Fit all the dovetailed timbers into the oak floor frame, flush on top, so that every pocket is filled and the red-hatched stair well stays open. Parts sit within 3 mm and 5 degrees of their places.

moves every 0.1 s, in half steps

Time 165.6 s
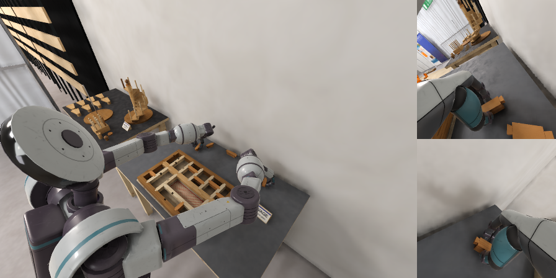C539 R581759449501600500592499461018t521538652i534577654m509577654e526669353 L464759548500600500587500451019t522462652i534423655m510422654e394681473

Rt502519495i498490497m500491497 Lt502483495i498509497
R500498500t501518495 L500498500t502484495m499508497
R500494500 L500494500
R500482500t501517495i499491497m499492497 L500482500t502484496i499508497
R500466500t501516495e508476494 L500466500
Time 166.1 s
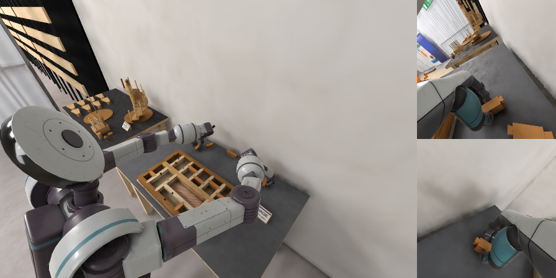C539 R581757449501600500592499461019t521538653i533577654m509577654e527668353 L464757548500600500587500451019t522462653i533423654m509423654e393680473

R500438500t501515496e515460489 L500438498
R494414500500496500500i499492498e521452479 L498418496500502500500e473462523
R470418494500486502500m500493497e528454461 L491422484498514500500
R444438489498472502500e531460448 L482440469496528502500
R429468486498464502500e529472445 L476468461496534502500
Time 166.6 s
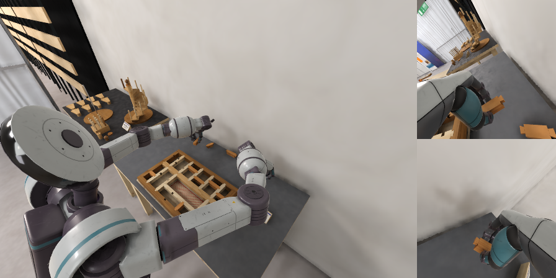C539 R575739448501600500596499472019t521538653i534577655m509577654e533656345 L462739545500600499581500442019t522462653i533423654m509423654e382673480

R425486488498462502500t502514496 L476486461498536502500
R425498488498462502500i499493498 L478500461496536502500
R425500488498462502500 L480502459496536502500
R425502488496462502500t501514496e514488465 L478502459496536502500
R423502488496462502500e512488469 L476502459496536502500
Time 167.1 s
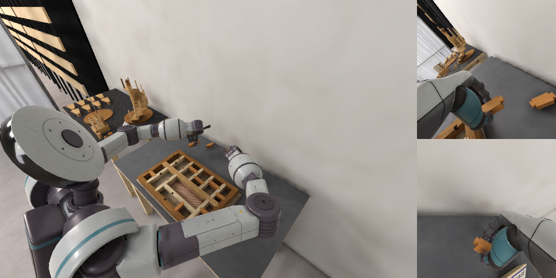C539 R557737445502600499600498504019t521538653i534577655m509577654e538653333 L457737535498600499560500420019t522462653i533423654m509423654e362673484

R423500488498462502500e510490468 L476500459498536502500
R425498488498462502500e507492472 L476500459498536502500
R423502488498460502500e507492474 L478502459498538502500
R423502488498460502500e507494476 L478502459498536502500
R425500488498462502500e505496480 L478500459498536502500
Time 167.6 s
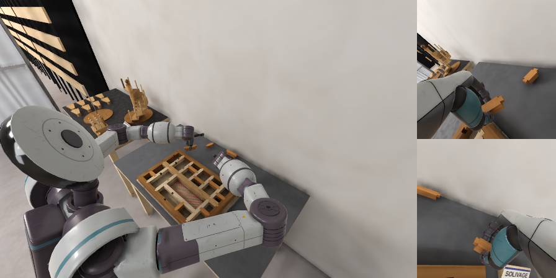C539 R534737441503600497590499543019t521538653i534577655m509577654e541650325 L450737522495600500526501403019t522462653i533423654m509423654e345671486

R425500488498462502500e505494482 L478500459498536504500
R425500488498462500500e505494484 L478500461498536502500
R425500488498462500500e503496488 L476502459498536502500
R423500488500462502500e503494488 L476502459498536502500
R425500488500462500500e503494490 L478500459498536502500
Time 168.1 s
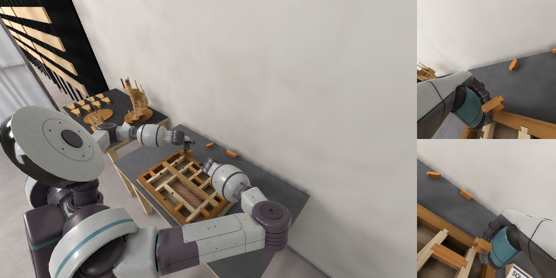C539 R513737438505600497569499572019t521538653i534577655m509577654e542649322 L444737511492600502492501400019t522462653i533423654m509423654e330668485

R425500488498462500500e502494494 L478500459498536502500
R425500488498462500500e500494498 L478500461498536502500
R425502488498462500500e500496500 L476502459500536502500
R425502488498462500500e500496504 L476502459500536502500
R425500488500462500500e500494506 L476500459500536500500
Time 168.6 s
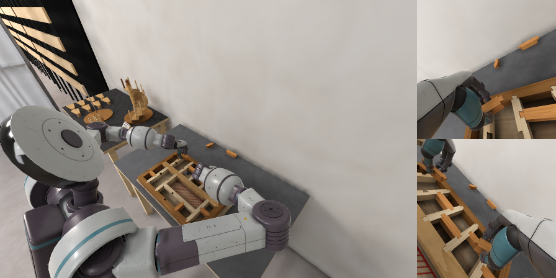C539 R494737435508600497543499591019t521538653i534577655m509577654e541647322 L438738501491599505461501408019t522462653i533423654m509423654e317665483

R423500486500462500500e500494508 L478502461498536500500
R423498486498462500500e497492512 L478506461498534502500
R425498488498462500500e497492516 L480512465500532502500
R426498490500462500500e495490520 L485518475500522500500
R425502486500462500500e495492520 L491526485498512500500
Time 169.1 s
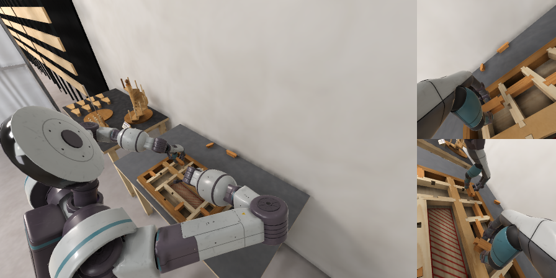C539 R471737432510599500504499600019t521538653i534577655m509577654e541646326 L432740490491599508433501425019t522462653i533423654m509423654e306662480

R425498488500462500500e493490526 L498514496
R425502488500462500500e492490530
R427502488500462500500e490488534
R427498488500462500500e488484535 L500498500t501485495i499508498m500507497
R425498486500462500500e486484539
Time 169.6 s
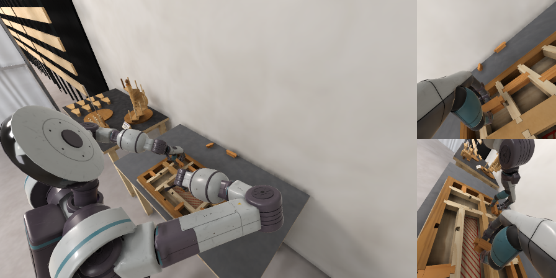C539 R451737429511599505468499595019t521538653i534577655m509577654e538642335 L432742490492599508432500427019t522462653i533423654m509423654e305662480

R425500486500462498500e484484545
R425502486500462498500e483480549
R427502488500462500500 Lt501483495
R429510488500464500500
R437518489500468500500
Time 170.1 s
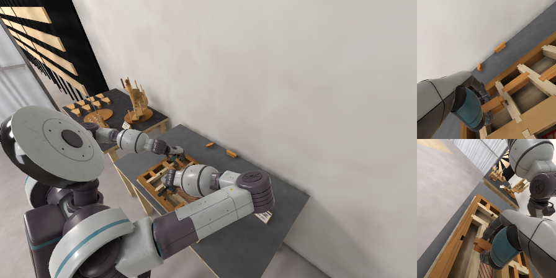C539 R430738425511599509437500578019t521538653i534577655m509577654e533638348 L432742490492599508432500427019t522462652i533423654m510423654e305663480

R456526492500478502500
R478528497500488502500m500494498
R494518498
R500506500
hold
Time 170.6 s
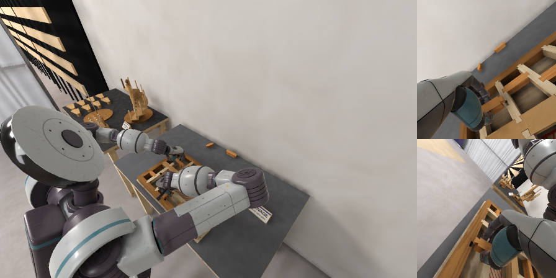C539 R424744424509599510429500570019t521538653i534577655m510577654e530641353 L432742490492599508432500427019t522462652i533423654m510423654e305663480

hold
hold
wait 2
R500504500 L498504500500502500500
R498508502502500502500 L496510502500502498500
R498510502e498512500 L498516502
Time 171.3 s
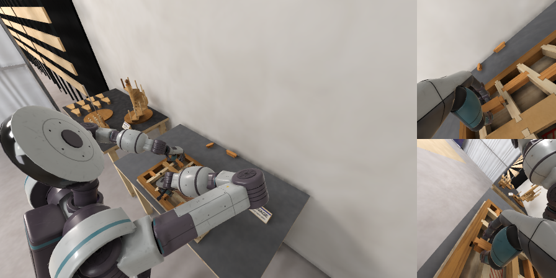C539 R424744425509599511429499570019t521538653i534577655m510577654e530643353 L431743490492599508431501427019t522462652i533423654m510423654e304663479

R498512500e498508502 L500516500
R498508496 L504510496
R496506494498502502500 L504506496500500498500
R500506500487500509500 L500506500493500490500
R506512504479500519500 L494510506485500483500
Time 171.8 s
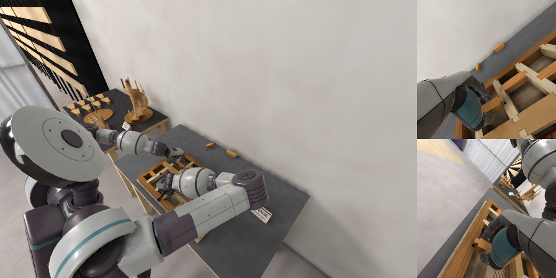C539 R423747424505600507429499570019t520538653i534577655m510577654e530642354 L432746489496600506431501427019t521462652i533423654m510423654e303664479

R506514508485500515500t503513497 L492512506487502487500
R502514504494500506500 L494514504
R502514502 L498514502
R502514500 L500514500
R500514500 L500516500
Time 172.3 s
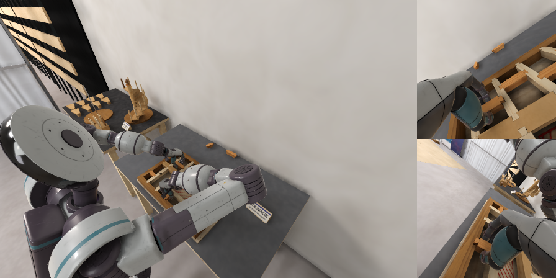C539 R424750425499600500429499570019t521538653i534577655m510577654e529640356 L431750490501600500431501428019t522462652i533423655m510422654e300664477

R500514500m499494498 L498516500
R500510500 L498510500
hold
hold
R500504500t502509497i499495498m500496498 L498506500t501488497i499507498m499506498
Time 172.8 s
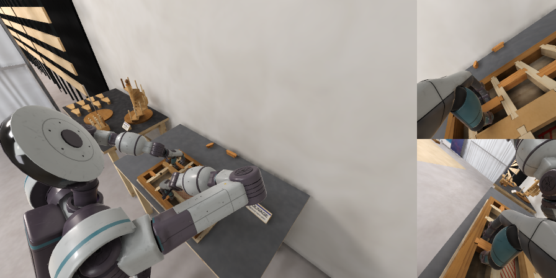C539 R424752425499600500429499570019t521538653i534577655m509577655e529642356 L431752490501600500431501428019t522462652i533423655m510422654e300665477

R500510500t501503499i500498499m500499499 L498510500t500496499i500502499m500502499
Rt500499500i500501500m500501500 L500508502t500501500i500499500m500499500
R500500500 L502502502
R500498502i500501500m500501500 L502500502i500499500m500499500
R500494502t500499500i500501500m500501500 L502494502t500501500i500499500m500499500
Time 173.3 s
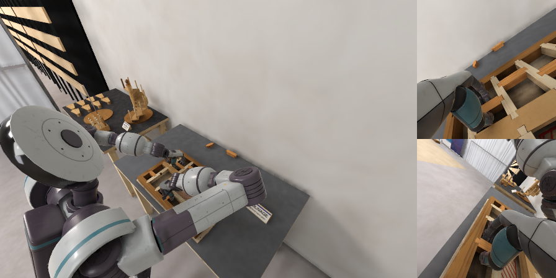C539 R424753425499600500429499570023t520536653i534578655m509579655e529643356 L431753490501600500431501428023t522464653i534421655m510421654e301665477

R500482500t500497500i500503500m500503500 L500482500t500503500i500497500m500497500
R502468498t501494500i500506500m500506500 L504468500t500507500i500493500m500493500
R514448493500504500500t501496500e509448482 L518448503t500510500i500490500m500490500e510480509
R533436486500508500500t501499500e518438461 L538436510t500512500i500489500m500489500e525478517
R563450473500516500500e534456428 L567450520500498500500t500512500i500489500m500489500
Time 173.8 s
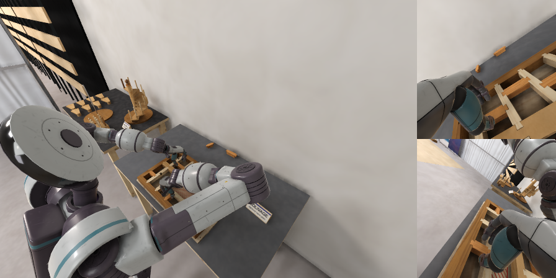C539 R427742424499600501431499573033t521531653i534584654m509585654e531633352 L435742491502600500431501428044t522474653i534410655m510410654e303661479

R586476462500522500500 L593476523t500511500i500489500m499489500
R598488459500524500500 L609492526t500511500i500489500m499489500
R600490459498524500500 L609496530t500511500i500489500m500489500
R598492459498524500500e528484391 L605500529t500511500i500489500m500489500e603516517
R594490457498524500500e520482391 L603500529t500511500i500489500m500489500e603512513
